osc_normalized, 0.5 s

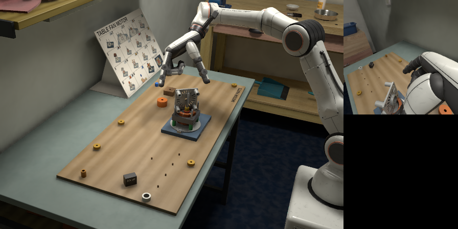R 628 -69 184, -39 53 -75, 81 58 -1, 99, tips 21 -16 175, 21 148 176, 9 61 109, -14 57 94, -30 56 85. Base. Camera 213 1103 766, 31 -81 -50, -92 -38 4

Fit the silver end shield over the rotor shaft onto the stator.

[-0.025, 0.022, -0.063, 0.000, 0.001, 0.014, -0.14, 0.000, 0.096, 0.008, -0.002, -0.111, 0.013, 0.000, 0.000, 0.000, 0.000, 0.000, 0.000, 0.000, 0.000, 0.000, 0.000, 0.000, 0.000]
